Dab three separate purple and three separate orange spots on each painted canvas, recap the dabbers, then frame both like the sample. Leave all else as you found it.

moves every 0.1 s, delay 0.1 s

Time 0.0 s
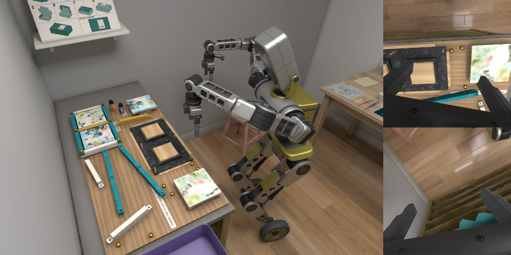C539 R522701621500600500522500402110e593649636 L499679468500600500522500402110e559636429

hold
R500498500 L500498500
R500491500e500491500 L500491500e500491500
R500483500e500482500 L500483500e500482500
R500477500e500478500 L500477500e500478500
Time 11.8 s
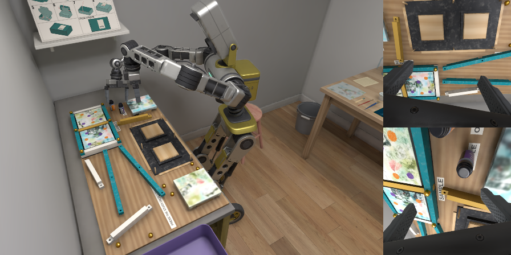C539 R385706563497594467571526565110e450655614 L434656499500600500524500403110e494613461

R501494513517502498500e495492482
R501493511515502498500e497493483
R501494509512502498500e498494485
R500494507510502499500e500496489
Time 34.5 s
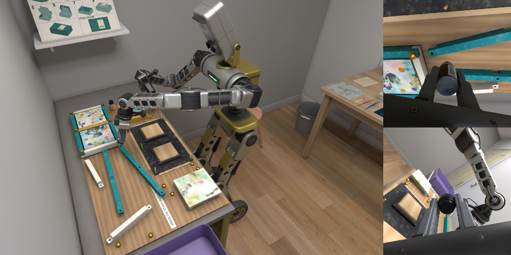C539 R447674528549500413470406483027e467707618 L415704473475597496523502403029e500640460

L500500501 B500500528
R500500501 B500500518
L499500501 B500500508
R500500501 L499499501
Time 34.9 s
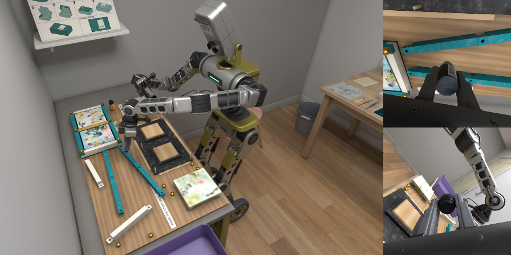C539 R449674520555500417471406481027e463707613 L421704463475597494531502405029e505640458

hold
hold
L500500500
hold
hold
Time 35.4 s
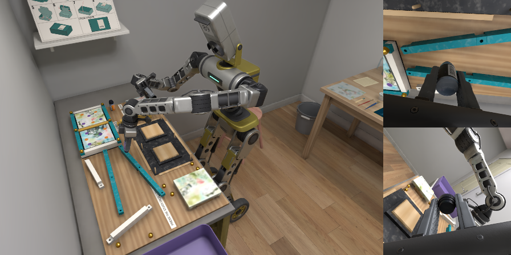C539 R449674521555500417471406481027e463707613 L421704463475597494530502405029e505640458

L507501496502494500500
L516501492503486500500
L528502485506474499500
L539503480508464499500
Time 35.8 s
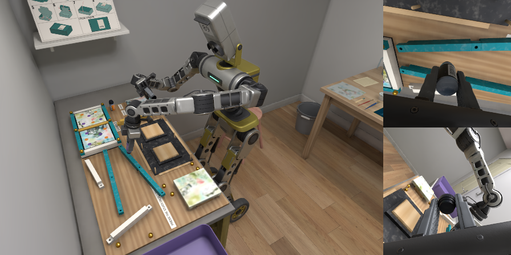C539 R449674521555500417471406481027e463707613 L428705460477597494551507414029e510636452

L545504476509459499500
L548504475509456499500e533481473
L548504475509455499500
L548504476508455499500e536492475
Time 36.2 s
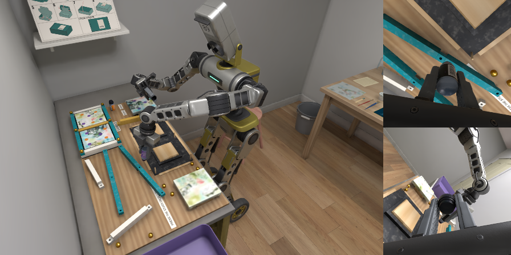C539 R449674521555500417471406481027e463707613 L448707449481598493592515464029e525628439

L548505476507454499500e538500474
L548505475507454499500e540502476
L548504475506455499500e542508477
L548504476505455499500e543511479
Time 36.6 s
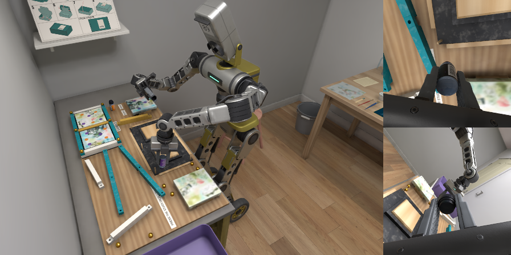C539 R449674521555500417471406481027e463707613 L470709439487599493594515532029e543630428

L546504477505456499500e542512483
L542503478504459500500e539510488
L531503483502469500500e529506493
L519502490501481499500e517505496
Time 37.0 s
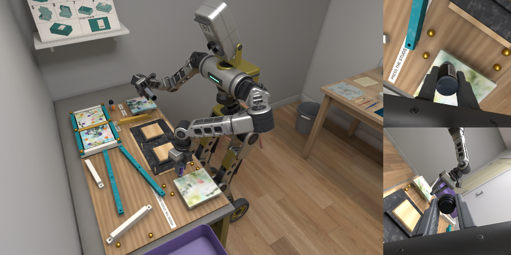C539 R449674521555500417471406481027e463707613 L488710430491599492560511579029e560634423

L509501495501491499500e507504498
Le503503499
hold
hold
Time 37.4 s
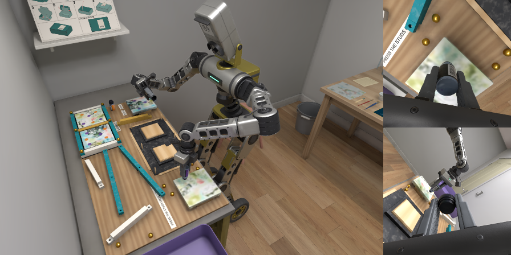C539 R449674521555500417471406481027e463707613 L490711428493599493553510584029e562635422

L500504501
L500508501
L500513501
L500516501
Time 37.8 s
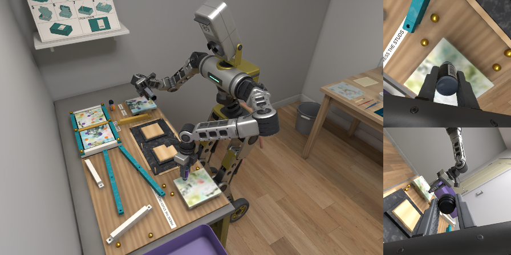C539 R449674521555500417471406481027e463707613 L490714429493599493554510584029e561637422

L500513500
L499507500
hold
L500503500
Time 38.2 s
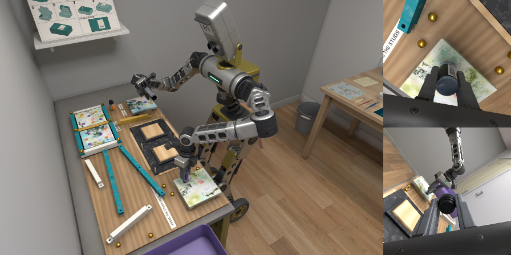C539 R449674521555500417472406481027e463707613 L490716429493599492554510584029e561638422

L502498499
L505492499
L515488497
L525489494e531507497
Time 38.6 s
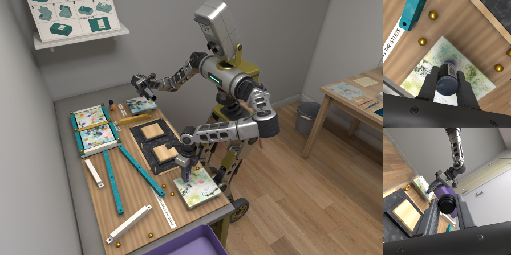C539 R448674521555500417471406481027e463707613 L493714428493599493554510584029e565637422

L533495492
L535502492
L526508494
L515512496
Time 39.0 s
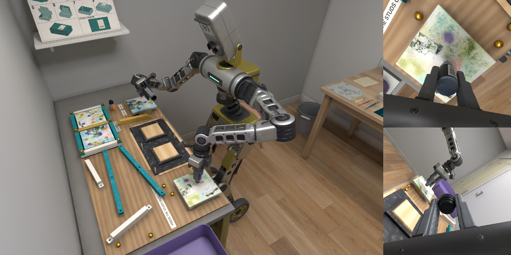C539 R449674521555500417472406481027e463707613 L506714425492599493554510584029e580642422

L506511498
L502509500
L500505500e501507499
L500504500
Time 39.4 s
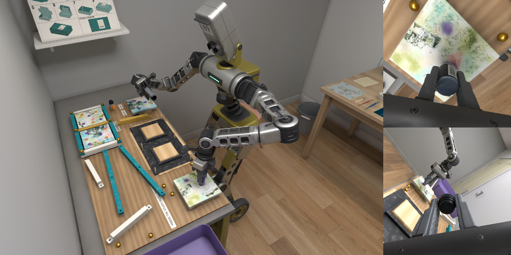C539 R449674521555500417472406481027e463707613 L508716425493599492554511584029e581644421

L500499499
L499494497500499500500
L495489489
L492488479
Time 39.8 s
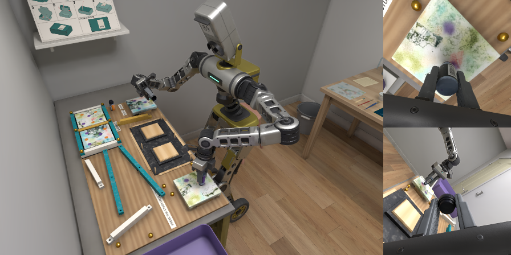C539 R449674521555500417471406481027e463707613 L507714422493599492553510584029e581644421

L488493469
L486499466
L489506473
L493510482
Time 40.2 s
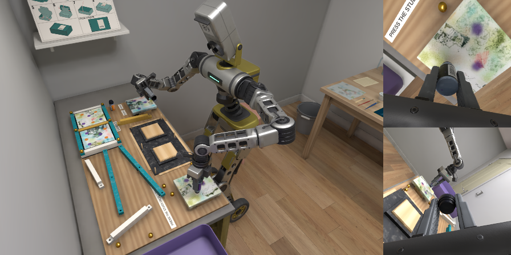C539 R449674521555500416471406481027e463707613 L502714409493599493553510584029e576644421

L497512491
L499510498
L500506500
L501504500
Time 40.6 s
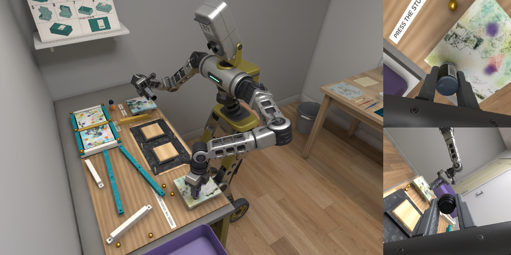C539 R449674521555500417472406481027e463707613 L501717407493599492553511584029e575645421

L501499500
L501492500
L500479501
L500471501
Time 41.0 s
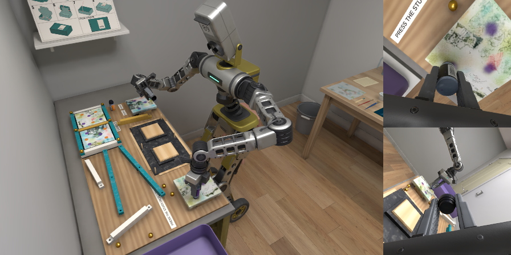C539 R449674521555500417471406481027e463707613 L501712407493599492553511584029e576644421

L500475500
L500484500e500493501
L500492500e500494501
hold
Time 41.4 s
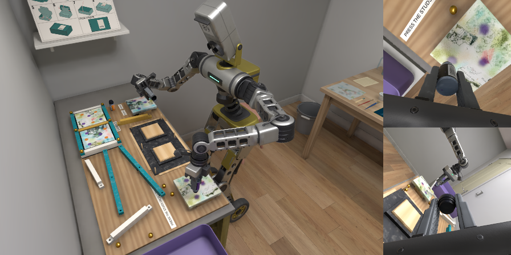C539 R449674521555500417471406481027e463707613 L501704407493599492553510584029e576641421

hold
hold
R500500500501500499500 L498496504502498501500
R500500499501500498500 L496492511505493503500
R501500499502500497500 L490489524511484507500
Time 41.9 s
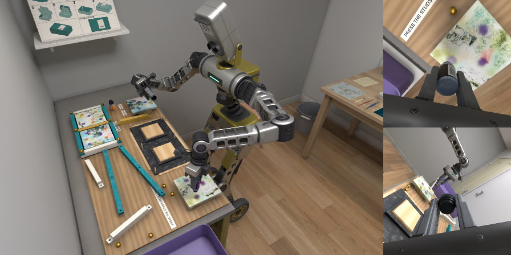C539 R449674521555500417471407480027e463707613 L501703409492599494551509586029e577641421

R501500498503500495500 L484487537518476509500
R502500498505500493500 L481487547524471509500
R502500497506500491500 L479487551529468508500
R503500496506500490500 L478486553532468506500e504502500
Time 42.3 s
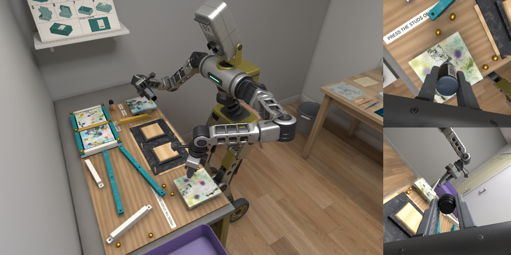C539 R449674520555501417463411475027e462706614 L494698426477596517515486598029e578642421

R503500495506500490500 L478486553533469503500
R503500495505500492500 L478485553534471500500
R504500494505500493500 L479485553536473498500
R504500493504500494500 L479485552538475495500
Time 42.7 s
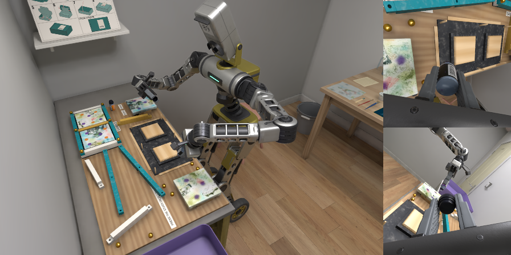C539 R451674518555500417451419467027e462705614 L484691449459578547474441576029e578644421

R504500493502500496500 L479484551539477493500
R505500493501500498500 L479484551540480490500e488508498
R505500493 L480483551541483489500e484510498
R505500493 L480483551541487487500e480516498
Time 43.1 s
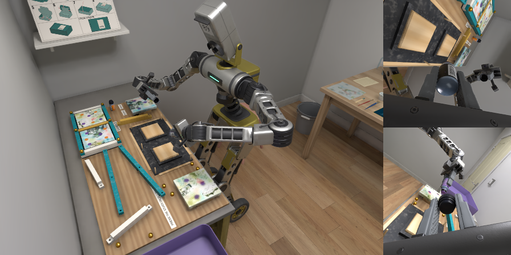C539 R453674514555500417447423465027e461705612 L474684471447548570448417518029e573648420

R504500493 L481483550541490486500e475522499
R503500494 L481484549540493486500e473528501
R503500496 L481485546537496487500
R503500497 L483490539527499490500
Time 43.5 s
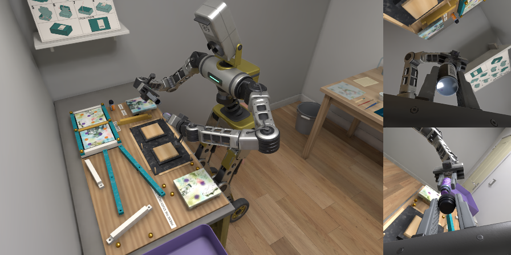C539 R454674512555500417447423465027e461706611 L466677493443513581433436463029e561659421

R502501497 L484494531516500494500
R502500498 L488497521507500497500
R501500499 L493499512
L497500505
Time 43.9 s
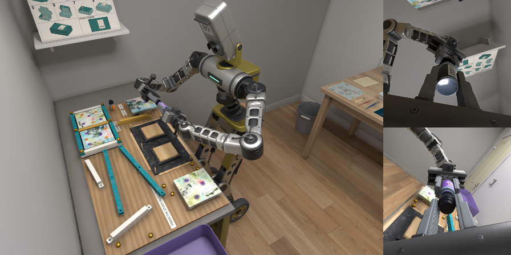C539 R455674511555500417447423465027e461707610 L460675504443500582428451451029e552665423

hold
hold
hold
R501499498
R502499497
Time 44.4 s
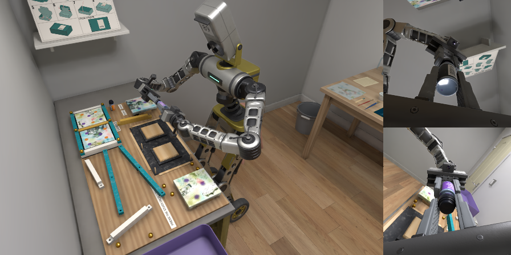C539 R455674510555500417447423465027e461707610 L459675505443500582428451451029e552665423

R502500496
R502500496
hold
R502500499
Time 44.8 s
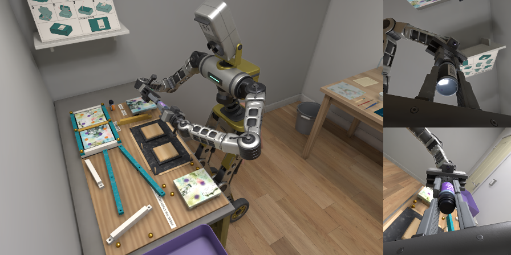C539 R456674509555500417447423465027e461707609 L459675505443501582428451451029e552665423

hold
hold
R501501500
R501501501
R501501501
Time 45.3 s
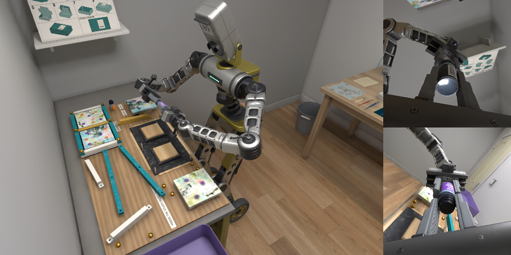C539 R456674509555500417447423465027e461707609 L459675505443501582428451451029e552665423

hold
R501500499 L500500500
hold
R500499499
hold
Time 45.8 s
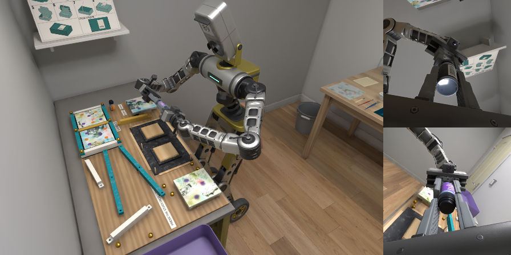C539 R457674509555500417447423465027e461707609 L459675505443501582428450451029e552665423

R500500500
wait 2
R501500499
R501500499501500498500 L500500500499500502500
R501500499507500490500 L500500500494500510500
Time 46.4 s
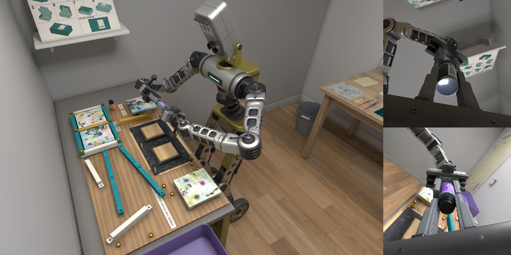C539 R457674509555500417447423464027e461707609 L459675505443500583428450451029e552665423

R500500499513500480500 L499500500487500520500
R500500500519500470500 L500500500480500530500
R500500500524500463500 L500500500476500537500
R501500500525500461500 L500500500475500539500
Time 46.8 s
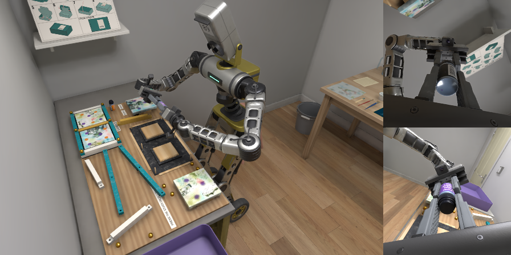C539 R457675508556500417425457450027e458703612 L459675505444500583451419468029e552670424

R500500500525500461500 L500500500474499539500
R500500500525500460500 L500500500474499539500
R500499500526501460500 L499499500475500539500
R500499500526501460500 L499500500475500540500
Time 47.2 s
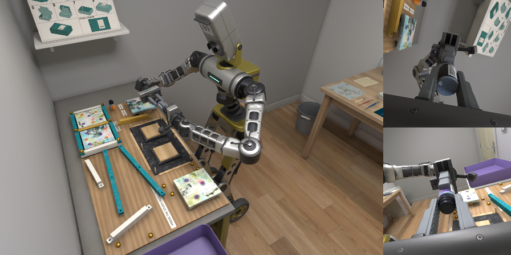C539 R457675508556500417420526446027e455697617 L459675505444501583507400506029e553676425

R501500500525501460500 L500500500474499540500
R501500500525501460500 L500500500474499539500
R500499500526500461500 L500500500475499539500
R500500500526500461500 L499500499475499539500e503514505
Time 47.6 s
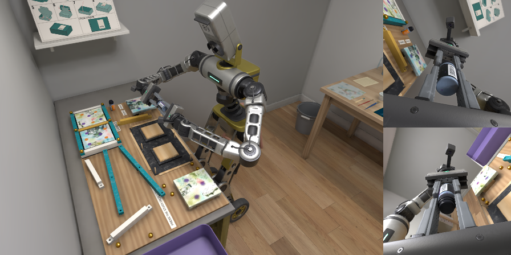C539 R457674508556499417455584469027e452690620 L459675505444501583560431541029e554683428

R500500500526500460500 L499500499474499539500
R500499500526500460500 L500500500474500540500
R500499500526500460500 L500500500474500540500
R500499500525500460500 L500500500474499539500
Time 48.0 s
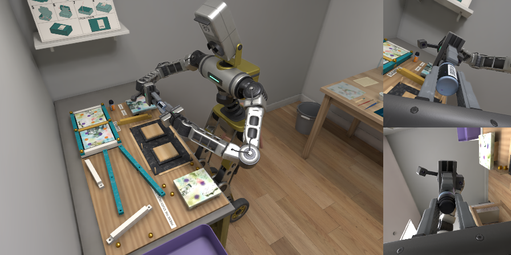C539 R457674508556500417512599508027e449684622 L459675505444500583583497556029e554689431

R500499500524500462500 L500500500475499538500
R500499500519501471500 L499500499481500530500
R500499500512501480500 L499500499488500519500
R500499500506500489500 L500500499494499510500
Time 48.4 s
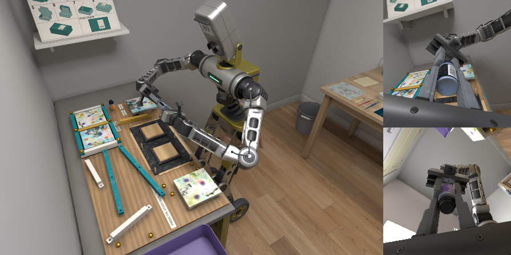C539 R457674508555500416555575537027e448680623 L459675505444500583571553547029e554694434

L500500500
hold
L500500500
L500500500498500502521
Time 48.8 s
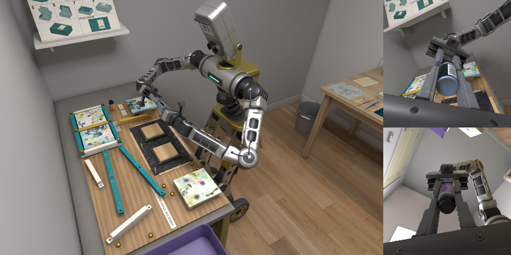C539 R457674508555500417559571539027e447680623 L459675505444500583568557547029e555694434

hold
hold
hold
hold
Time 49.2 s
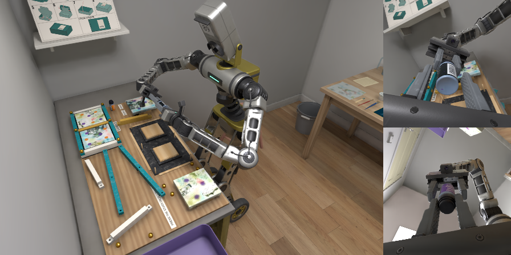C539 R457674508555499417560570539027e448680623 L459675505444500583567559546050e555694434

hold
R498500503 L503500496e504497497
R495500507 L507500491
R491501514501500501500 L512500483
R485503520502500503500 L516500475
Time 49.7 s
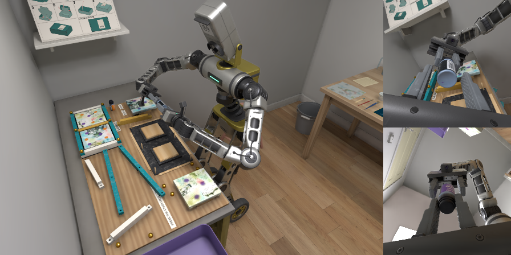C539 R456674510555500417560570539027e448679624 L461675502444500583567559546050e557694433

R478507524505499510500 L519500472
R472513527508498517500 L518500473
R466517529511497523500 L513500480
R463520531513496527500 L508500488
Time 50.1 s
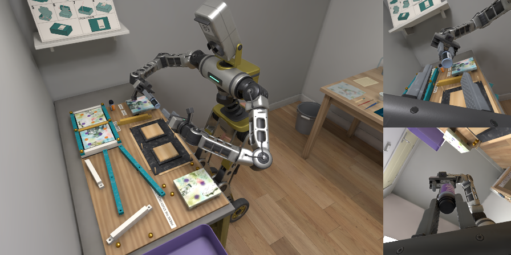C539 R443679523554523419541577549027e449671630 L470675490443500582567559546050e569693431

R461521532514494528500 L503500495
R461521533515493527500
R460521533515491526500 L500500500
R460520533516490526500
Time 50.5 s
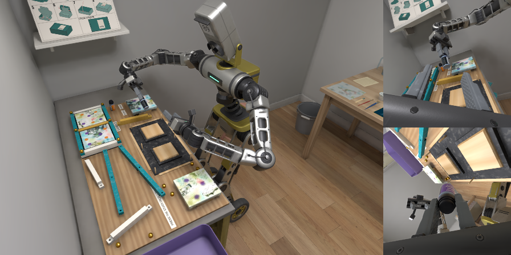C539 R425688538545560434502574568027e447667629 L471674489444500583567559546050e570692431

R460520533516488525500
R460519534517487524500
R460519534518486523500
R459518535518485522500
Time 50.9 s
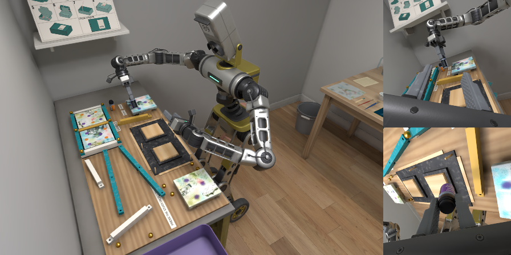C539 R407697553528587460465548580027e443665624 L471675489444500583567559546050e570692431

R459518535519484521500
R460518534520484519500
R465521529518486516500
R472525523515488512500
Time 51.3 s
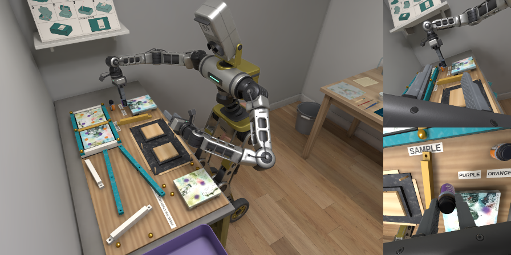C539 R392703566510599487441516579027e441663620 L471675489444500583567559546050e570692431

R482531514509492507500
R492534505504496503500
R498529501
R500520500500500501500
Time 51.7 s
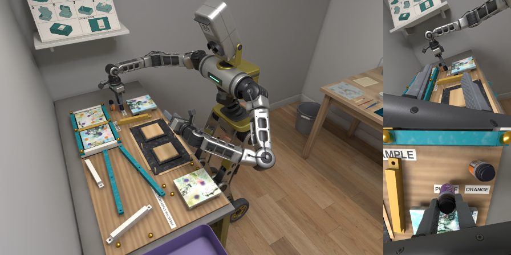C539 R385718572501600499432501574027e440667617 L471675489444500583567559546050e570692431

R500512500
R500507500
hold
hold
